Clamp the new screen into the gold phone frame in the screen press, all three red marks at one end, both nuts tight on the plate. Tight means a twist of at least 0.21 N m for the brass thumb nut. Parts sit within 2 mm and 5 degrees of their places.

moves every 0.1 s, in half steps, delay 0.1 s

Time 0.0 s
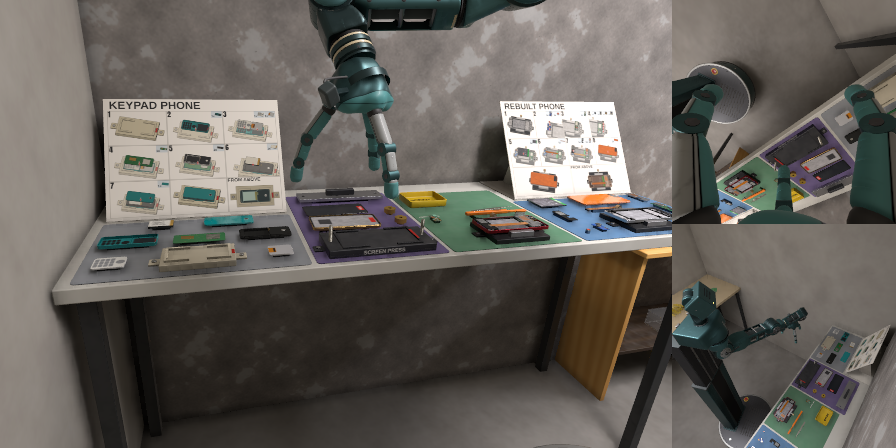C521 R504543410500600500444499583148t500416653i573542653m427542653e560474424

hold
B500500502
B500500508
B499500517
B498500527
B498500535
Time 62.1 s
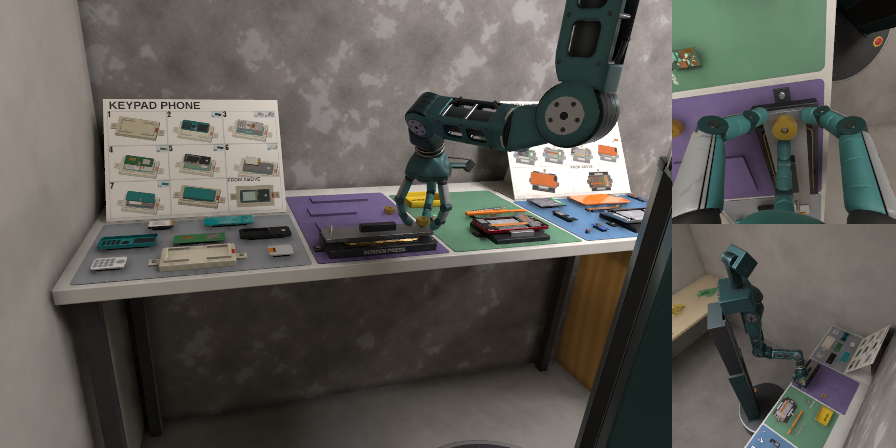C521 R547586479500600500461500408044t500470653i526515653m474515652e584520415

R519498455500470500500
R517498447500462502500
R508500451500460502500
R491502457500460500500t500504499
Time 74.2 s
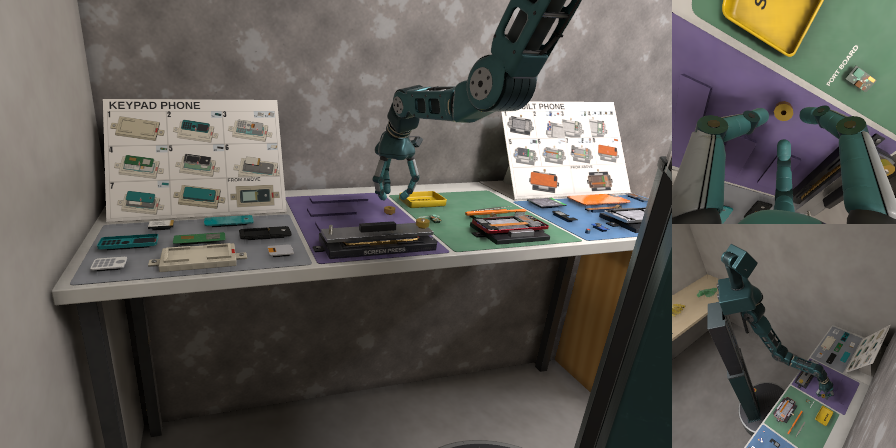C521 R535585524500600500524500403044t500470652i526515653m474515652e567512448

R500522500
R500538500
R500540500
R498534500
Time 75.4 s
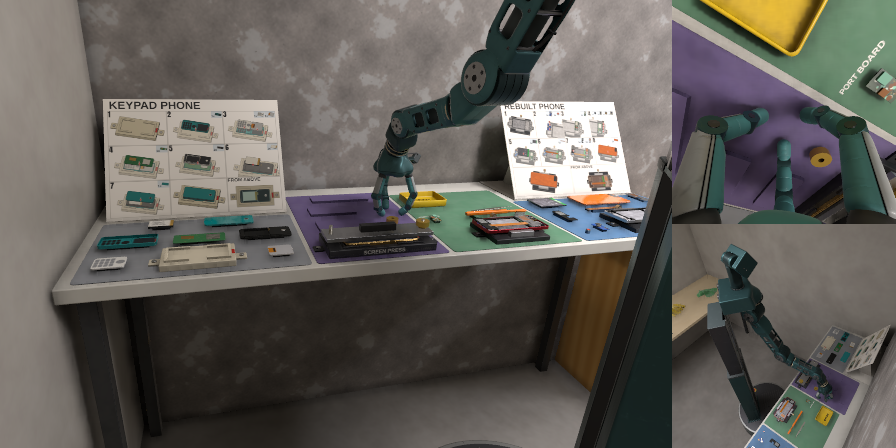C521 R535595524500600500524500403044t500470652i526515653m474515652e565510452

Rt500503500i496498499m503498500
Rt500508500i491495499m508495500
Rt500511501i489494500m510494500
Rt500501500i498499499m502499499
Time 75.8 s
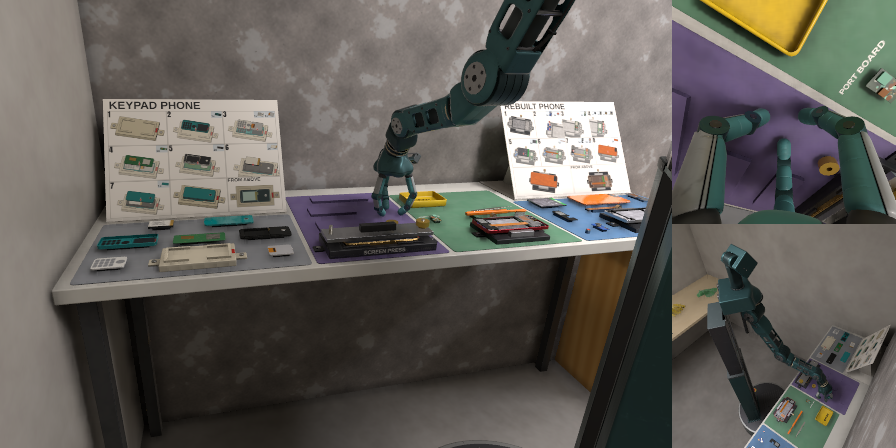C521 R535595523500600500524500403037t500474652i523513652m476514653e565510452

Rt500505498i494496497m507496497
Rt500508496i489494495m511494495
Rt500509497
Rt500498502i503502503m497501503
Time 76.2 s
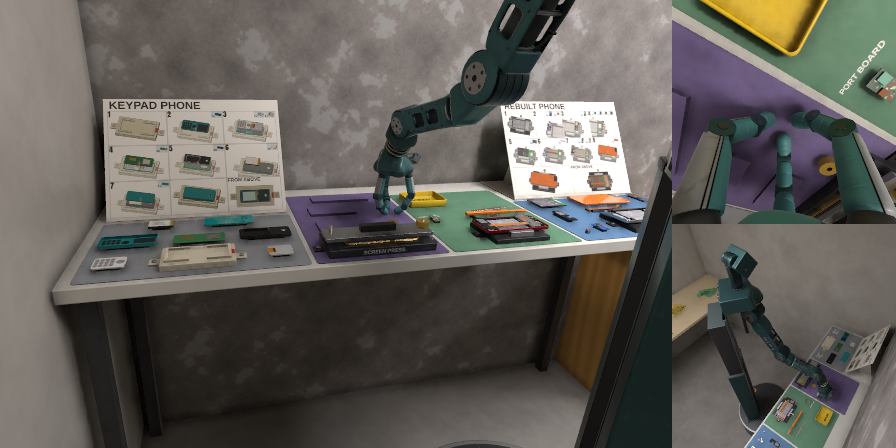C521 R535595523500600500524500403012t500484650i512507649m488507649e565510452

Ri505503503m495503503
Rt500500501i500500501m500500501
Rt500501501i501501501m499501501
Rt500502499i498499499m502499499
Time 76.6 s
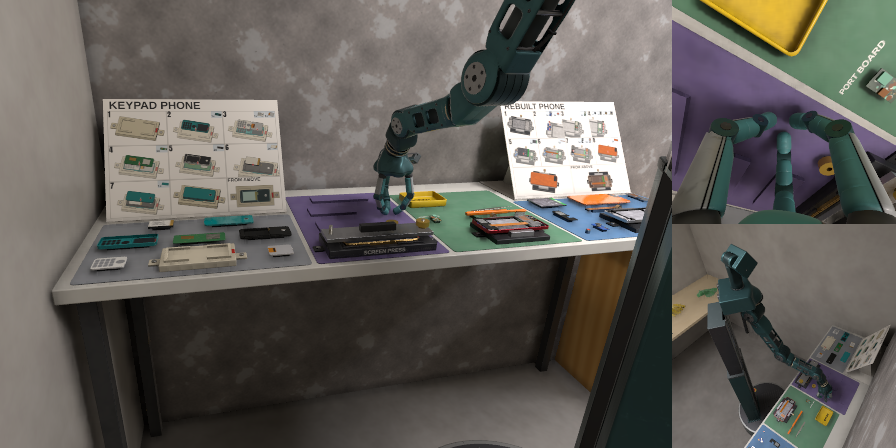C521 R535595523500600500524500403015t500483652i513507651m487508651e565510452

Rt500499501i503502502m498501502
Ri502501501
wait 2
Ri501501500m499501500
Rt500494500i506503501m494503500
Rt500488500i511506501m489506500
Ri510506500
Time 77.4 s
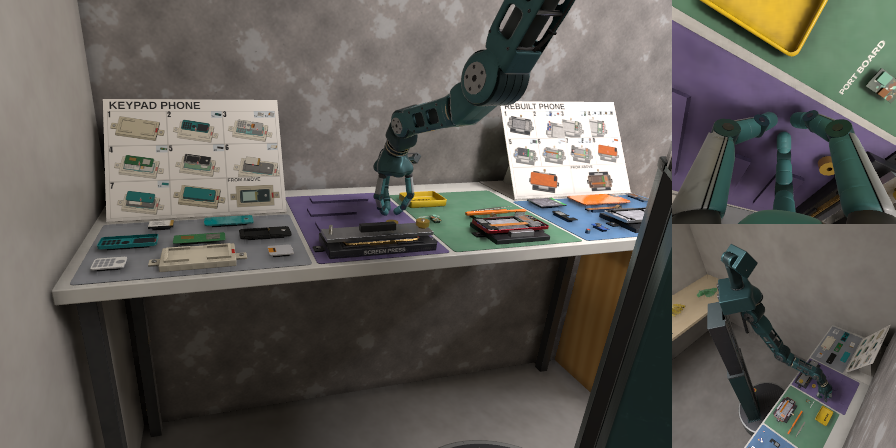C521 R535595523500600500524500403025t500479653i518510653m482510653e565510452

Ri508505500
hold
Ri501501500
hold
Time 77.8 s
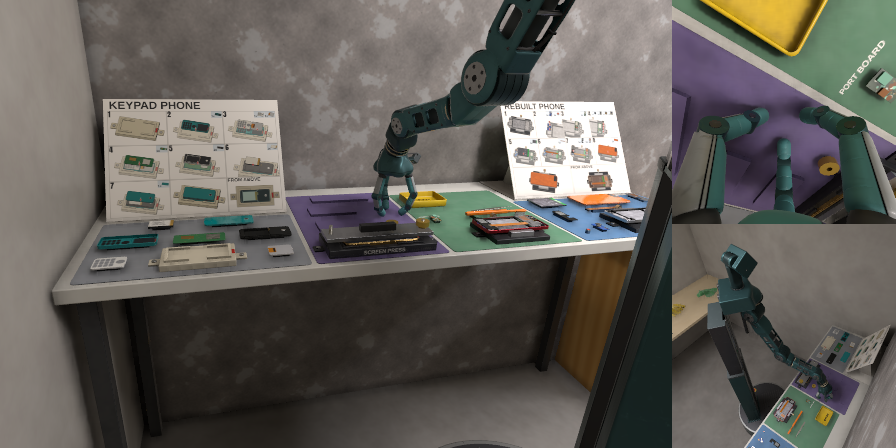C521 R535595523500600500524500403043t500470653i527515653m475515653e565510452

hold
R500486500
R500468500
R500470500
R500486498
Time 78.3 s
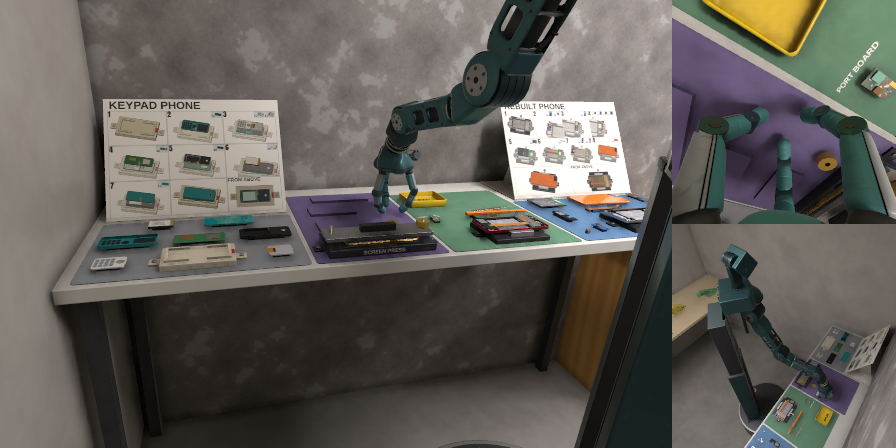C521 R534591524500600500524500403043t500470653i527515653m474515653e566511450

hold
hold
hold
hold
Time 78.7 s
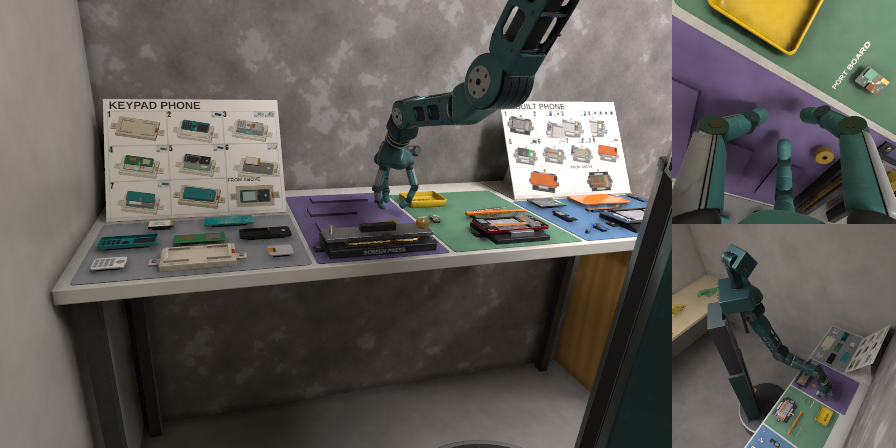C521 R535590523500600500524500403043t500470653i527515653m474515653e566511450

R500498502
hold
R500500502
hold
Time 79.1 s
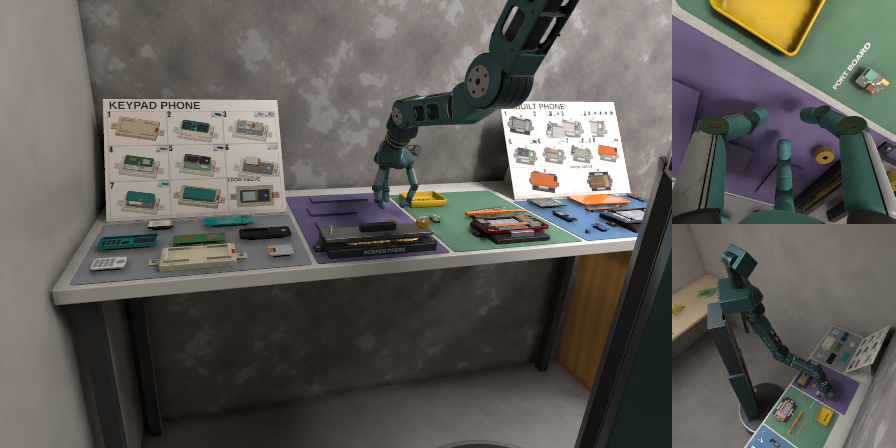C521 R535590524500600500524500403043t500470653i527515653m474515653e566511450

hold
hold
R500498480
R497496458500498500500
R497496437
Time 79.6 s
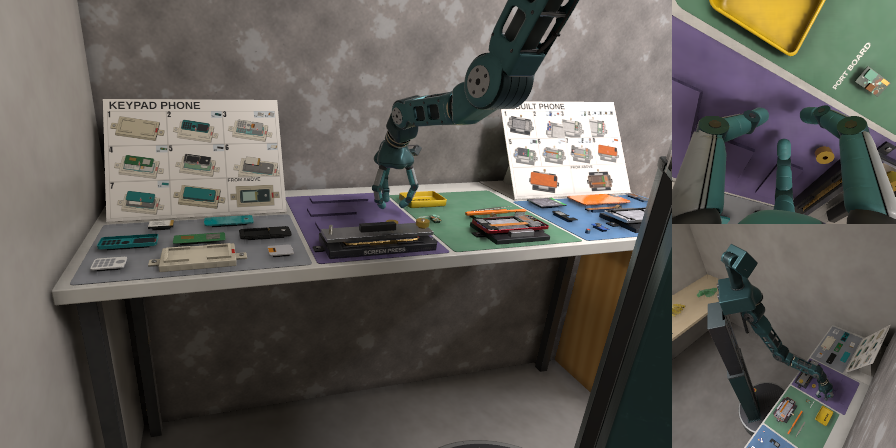C521 R535590521500600500524500403043t500470653i527515653m474515653e568513446

R495496429500498500500
R495498419500496500500
R495502419
R497516439498498500500
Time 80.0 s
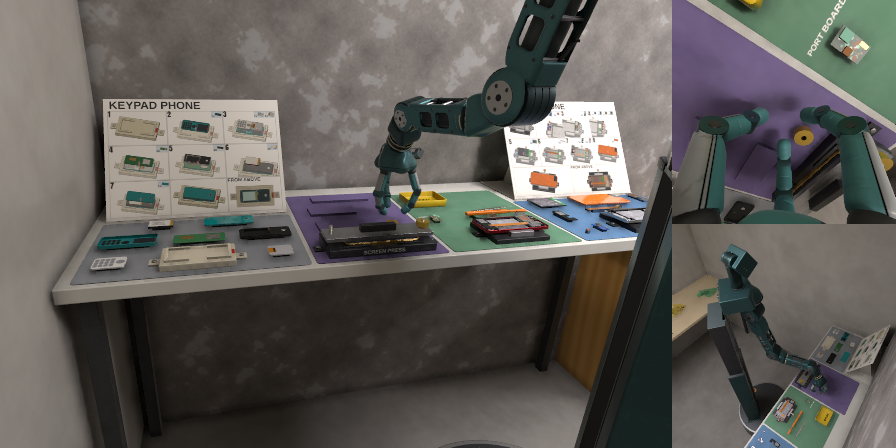C521 R534589505500600501527501404043t500470653i527515653m474515653e573518431

R497528468498498500500
R497528488
R499522496
R500512500
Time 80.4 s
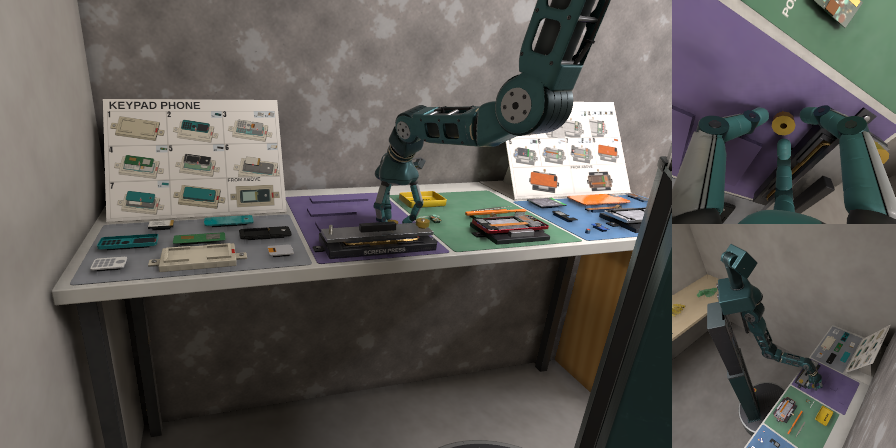C521 R533594499500600500528500404043t500470653i527515653m474515653e574518429

hold
hold
Rt500503500i497498500m503498500
Rt500509500i492496500m508495500
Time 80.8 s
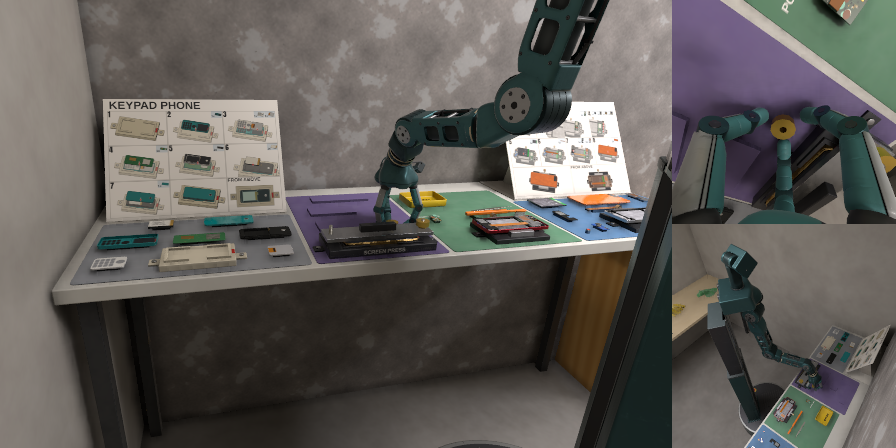C521 R533595499500600500528500404043t500470653i526515653m474515653e574518430

Rt500512500i489494500m510494500
Rt500504499i495497498m505497498
Rt500506497i491495496m509495496
Rt500507496i491495495m510494494
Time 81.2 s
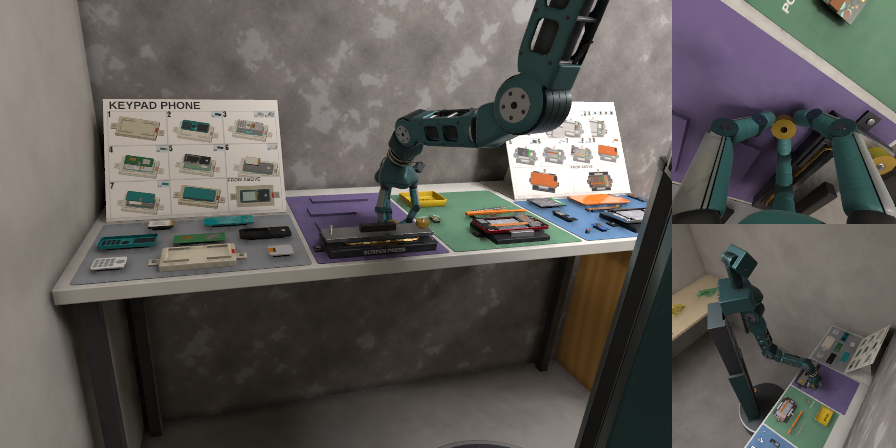C521 R533595499500600500528500404026t500479653i519511652m481511653e574518430

Rt500506498i494496498m508495497
Rt500504499i496497499m506496498
hold
Ri495497498
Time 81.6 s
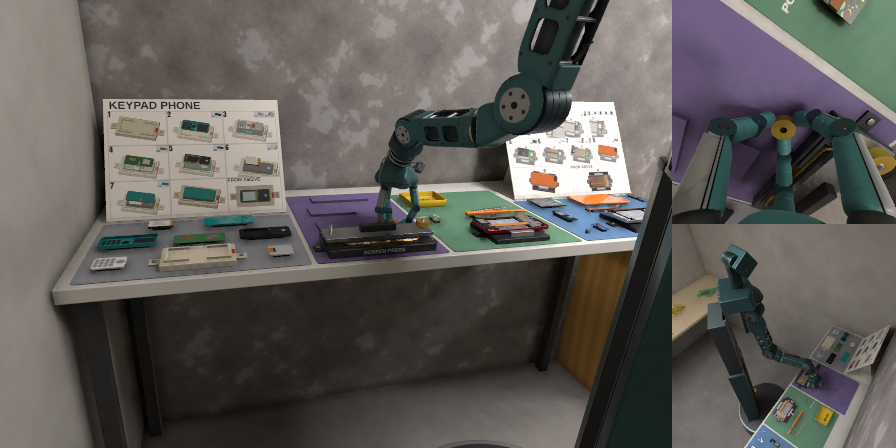C521 R533595499500600500528500404025t500479652i518510652m482510652e574518430

Rt500505498m506496497
R500498500
R500488500
R500474500500498500500
R498462498500492500500
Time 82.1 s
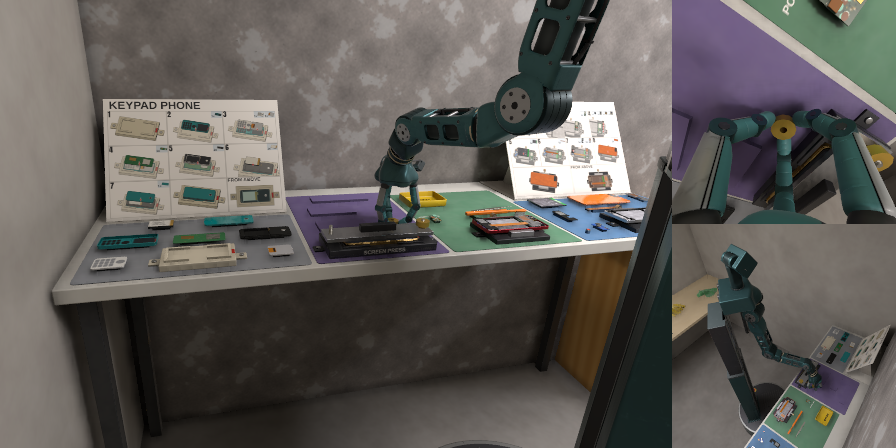C521 R533593499500600500528500404025t500479652i518510652m482510652e574518429

R495454495500486500500
R485440485500480500500i494496497m506495497
R470432474500474500500t500506497i493495496m507495496
R450444456500470500500t500507497i493495496m508494496
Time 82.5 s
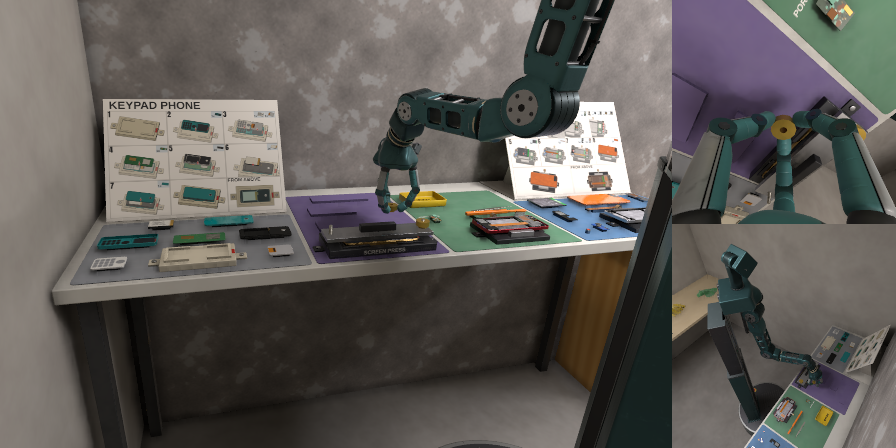C521 R531582497500600500539500408025t500479652i518510652m482510652e576519427

R435462442498470500500i493495497m508494496
R425480434498468498500i493495497m508494496
R420490431498468500500i493495497m508494496
R422496433500470500500i493495497m508494496
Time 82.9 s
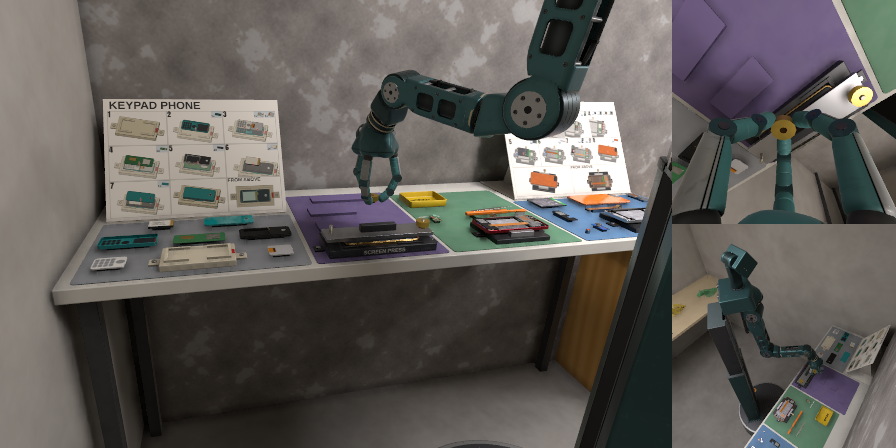C521 R515575482501600500561500421024t500480652i518510652m482510652e574519424

R427496436500470500500i493495497m508494496
R437496446498474502500i493495497m508494496
R450498456498480502500i493495497m508494496
R460498466498484500500t500505498i495496497m506494497
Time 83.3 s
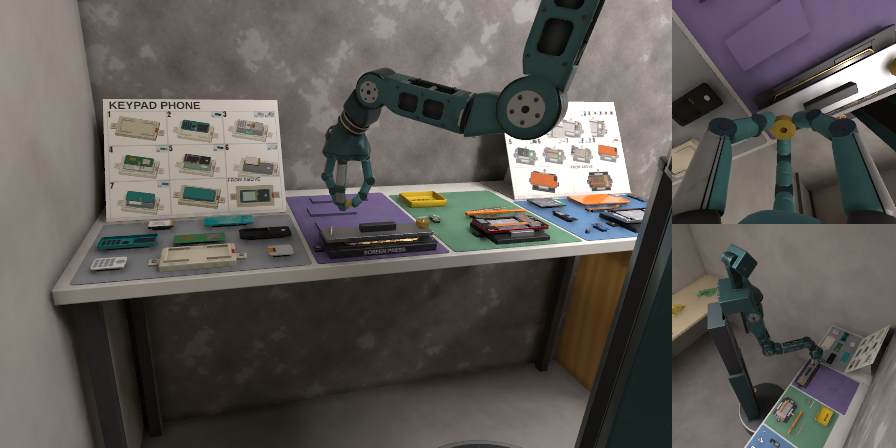C521 R502574471500600500574500433024t500480652i518510652m482510652e572519424

R467498472498486500500t500504498i496496498m505495497
R482498483i496496498m505495497
Ri496496498m505495497
Ri496496498m505495497
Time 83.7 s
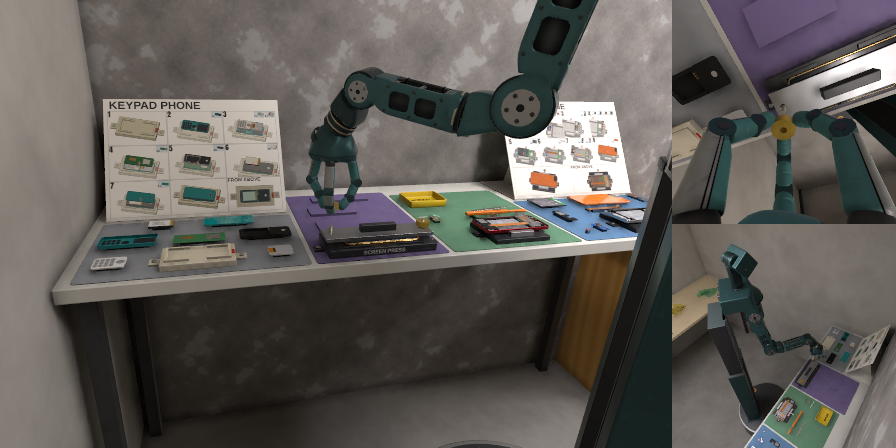C521 R497574466500600500579499439025t500479652i518510652m482510652e569518424

Ri496496498m505495498
R500502500i496496498m505495498
R500518498i496496498m505495498
R500534498i496496498m505495497
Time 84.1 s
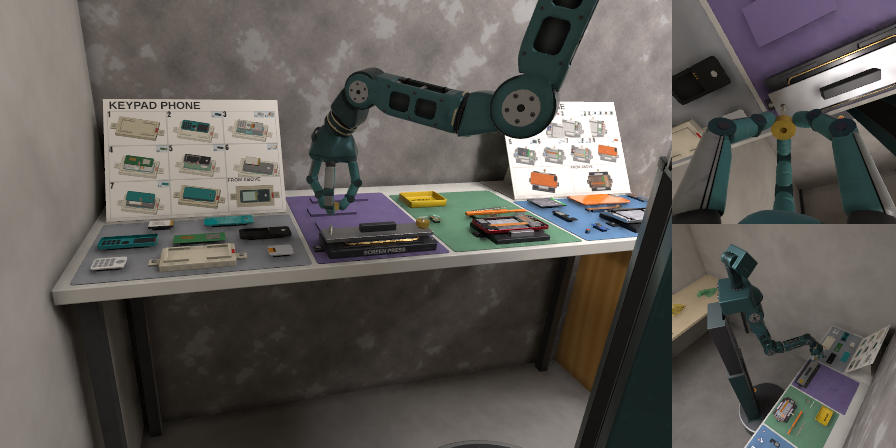C521 R497575466500600500579500439025t500479652i518510652m482510652e569518424

R500534500i496496498m505495497
R500526500i496496498m505495497
R500520500i496496498m505495497
R500516500i497496498m505495497
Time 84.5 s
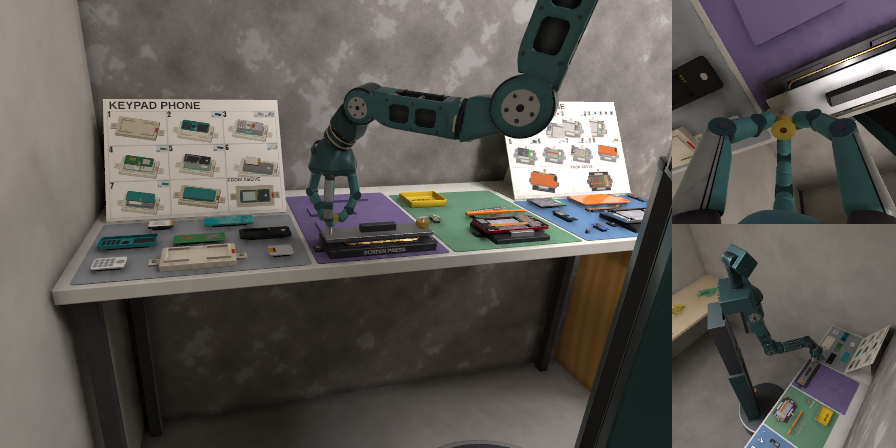C521 R497582466500600499579499439025t500479652i518510652m482510652e569518424

R500508500i497496498m505495497
Rt500505498i496496498m505495497
R500500500i496496498m505495497
Ri496496498m505495498
R500500500i496496498m505495498
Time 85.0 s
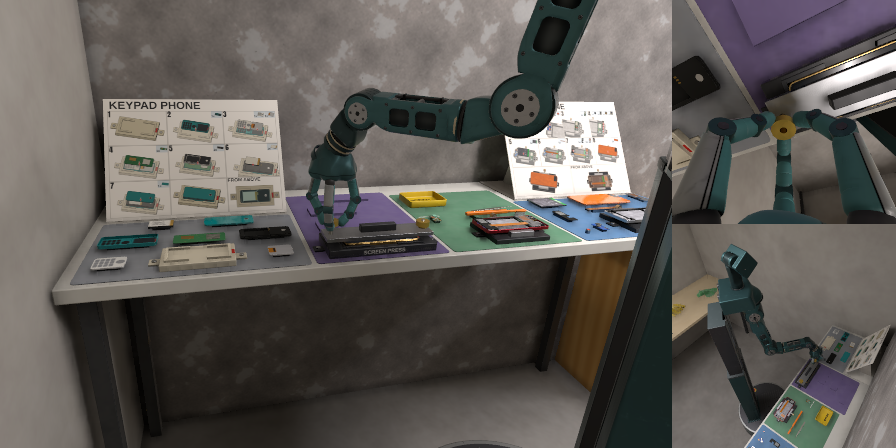C521 R497583466500600500579499439025t500479652i518510652m482510652e569518424

R500506500i496496498m505495498
R500514500i497496498m505494497
R500514500i497496498m505494497
R500510500502504500500i497496498m505494497
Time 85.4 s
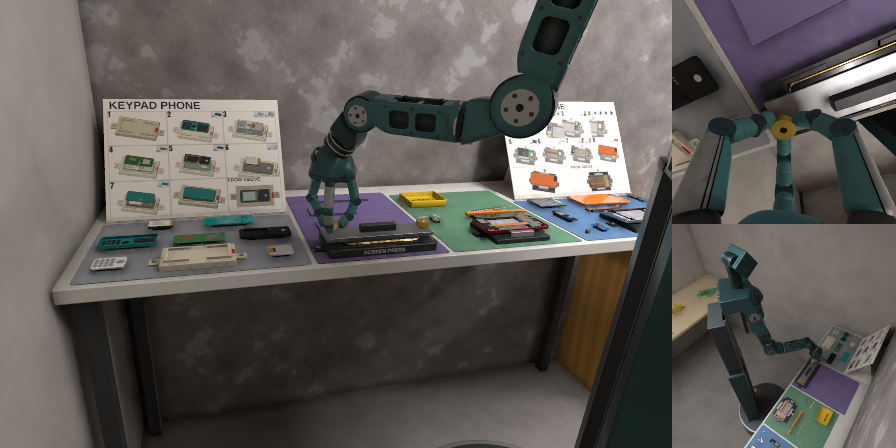C521 R497585466500600500579500439025t500479652i518510652m482510652e568518424

R500504500502524500500i497496498m504494497
R502502500500548500500t500506498i496495498m505494497
R500502500500562500500i495495498m506493497
R500502502500566500500i495495498m506493497
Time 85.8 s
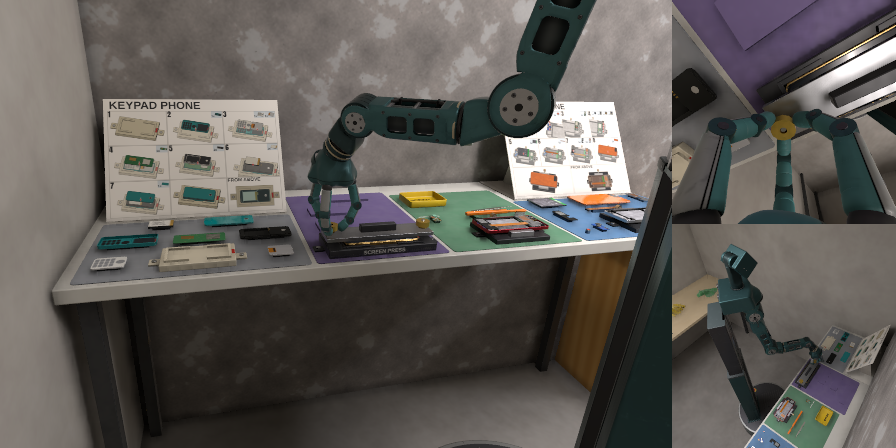C521 R497586466500600500567500426025t500479652i518510651m482510652e567518424

R500502500500574500500i495495498m506493497
R500502500500576500500t500507497i494494497m508492496
R500502502500552500500i494494497m508492496
Ri494494497m507492496
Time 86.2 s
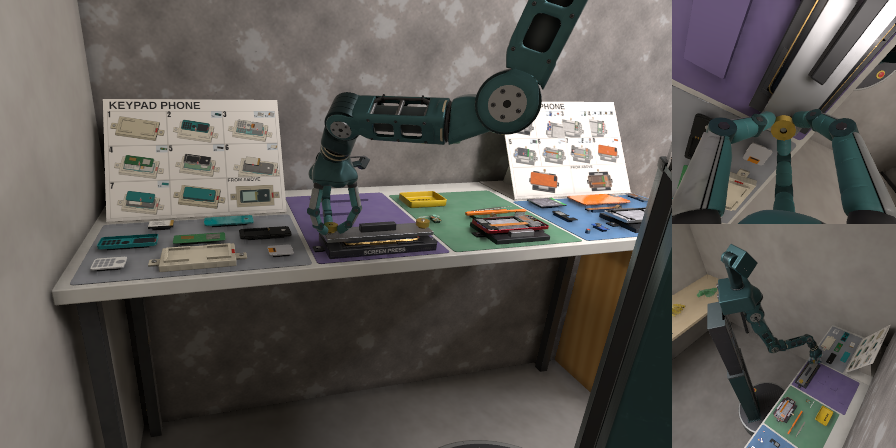C521 R497586466499600500516500401024t500480652i518510652m482510652e560516425

Ri494494497m507492496
Ri494494497m507492496
Rt500505498i496496498m506494497
Rt500502499i499499499m502498499
Rt500499500i501500500m499500500
Rt500499500i501501500m499501500
Rt500498500i502501500m499501500
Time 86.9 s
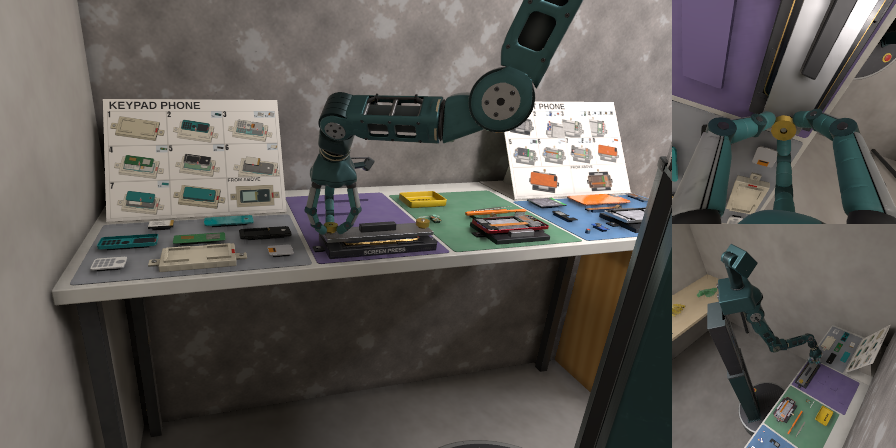C521 R497586466499600500512500401027t500479652i519511652m481511652e560516425

Rt500497500i502501500m498501500
Rt500494500i505503500m495503500
Rt500494501i505503501m493504500
Rt500495501i505503501m495503500
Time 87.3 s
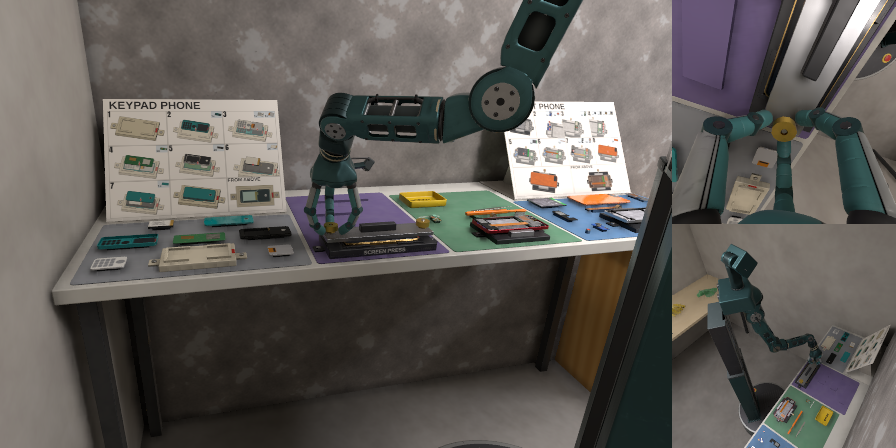C521 R497586466499600500513500401035t500474652i522513652m477513652e560516426

hold
R503500497500498500500t500498500
R519498484500484498500
R536496470500470500500
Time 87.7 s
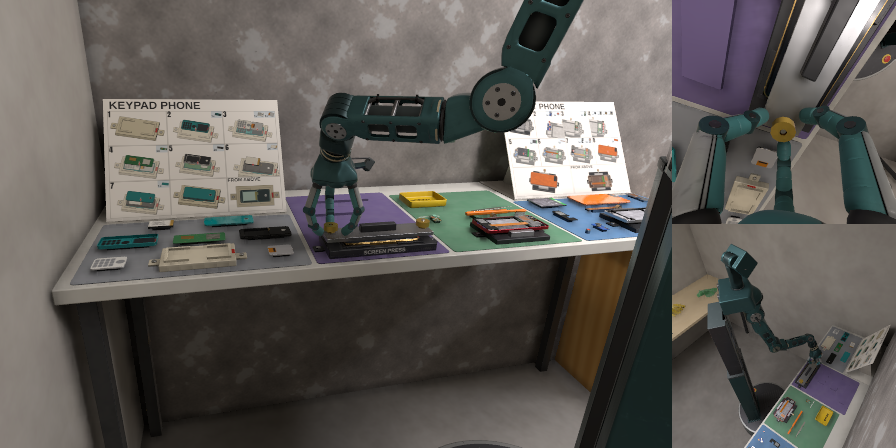C521 R497586466500600500514500401043t500470652i526515653m474515652e561516425

R540498465500462500500
R533500462500460500500
R512500461500460500500
R492500461498460500500t500504499
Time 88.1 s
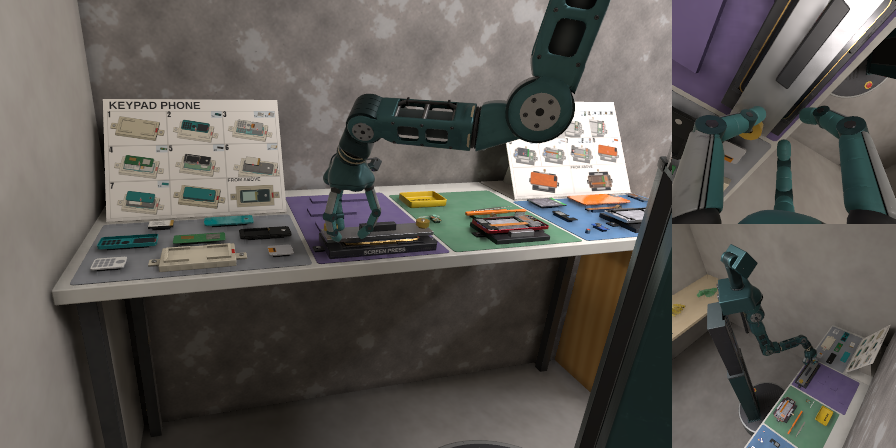C521 R506586458501600501544500410045t500468653i526515653m474515652e574519420

R470500476498460502500t500504499
R457500499500464502500
R458502521500478500500t500498501
R467500538t500496501
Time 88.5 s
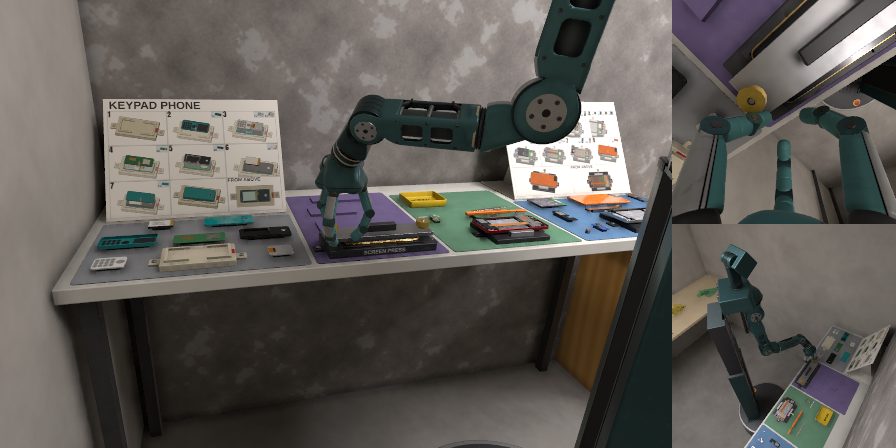C521 R499586456500600500564500423040t500475651i526515653m474515652e572519421

R490500547t500494502
R510500547t500493502
R534502534500500500500
R546502515t500499500
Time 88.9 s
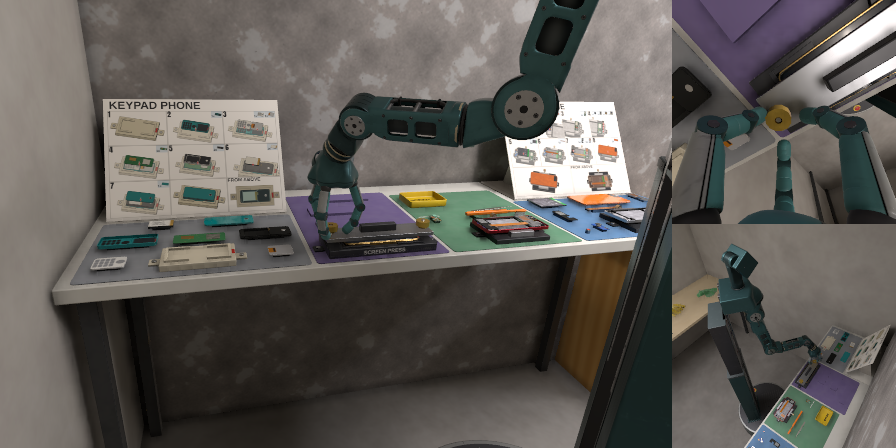C521 R499586464500600500565500424046t500467653i526515653m474515652e570519423

R545500492
R537500472t500503499
R515500456t500504499
R493502448t500506499
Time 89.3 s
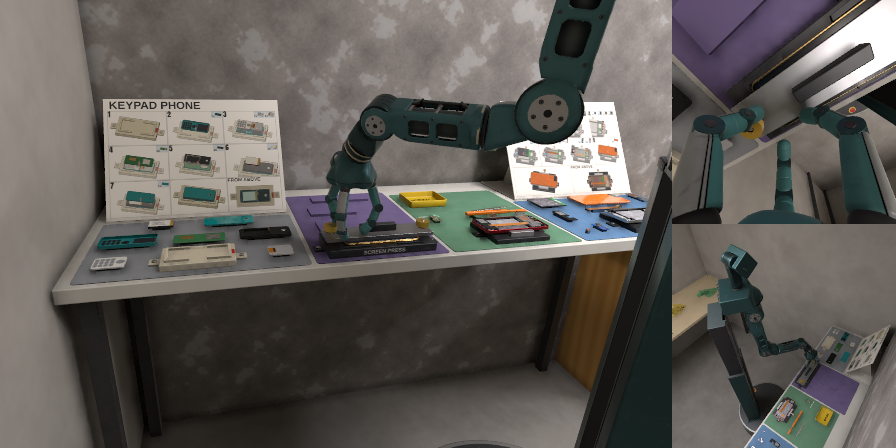C521 R507586462500600500564500423047t500465653i526515653m474515652e576519420

R463500459t500506499
R443500483
R446500514
R460502535t500495501
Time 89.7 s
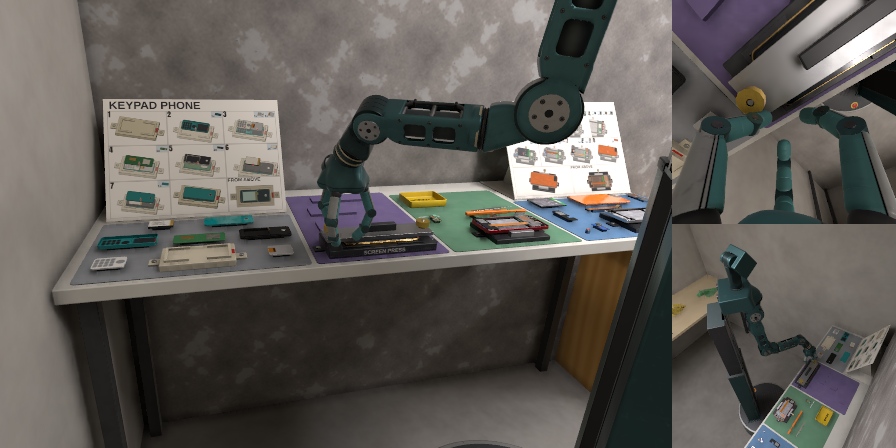C521 R499586456500600500564500424040t500476651i526515653m474515652e572519421

R486502548t500493502
R510500547t500492502
R534500536t500494502
R545500517
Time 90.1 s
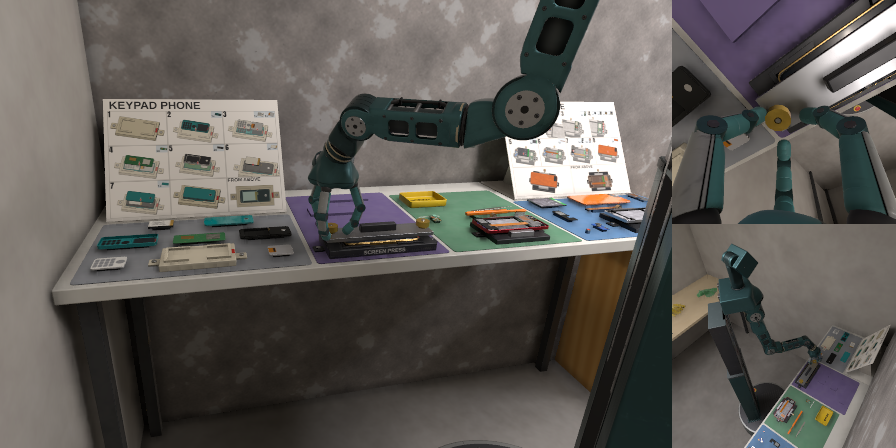C521 R498586463500600500565500424046t500467653i526515653m474515652e569518423

R543500491t500501500
R535500470t500503499
R513500456t500504499
R491500449t500506498
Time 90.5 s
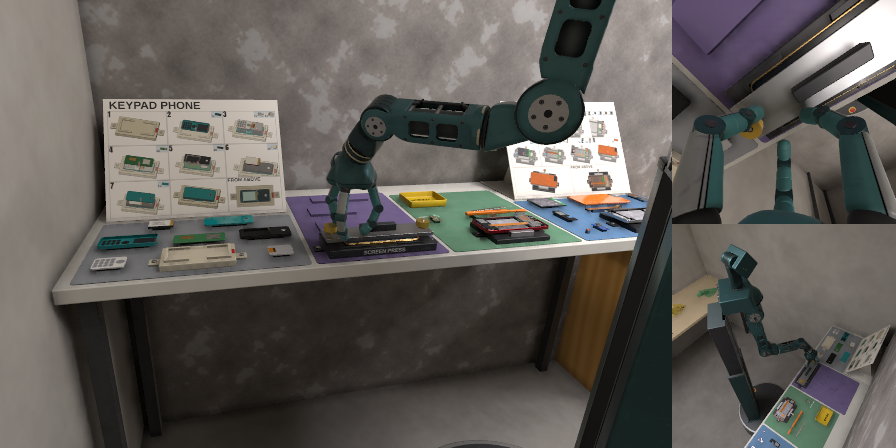C521 R507586460500600501564500423046t500466653i526515653m474515652e578519419

R461500461t500505499
R444500485t500501500
R446500514t500498501
R460500535t500495501
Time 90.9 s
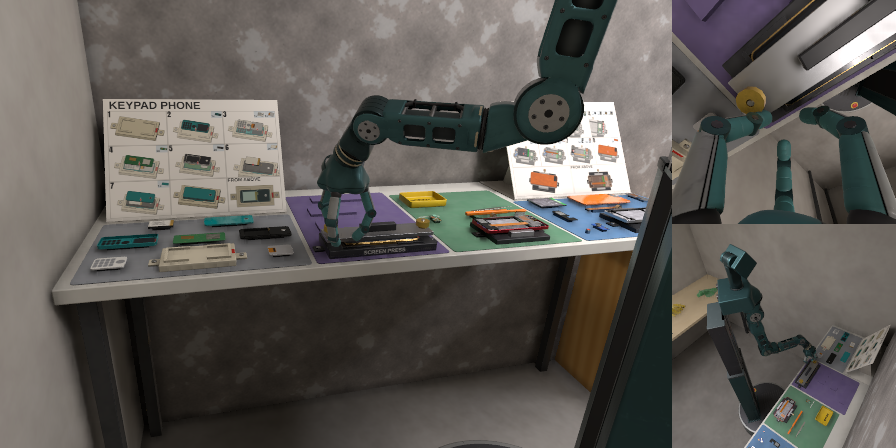C521 R499586456500600500564500424040t500476651i526515653m474515652e572519421

R486502548t500493502
R508500549t500492502
R532500536t500494502
R545500517
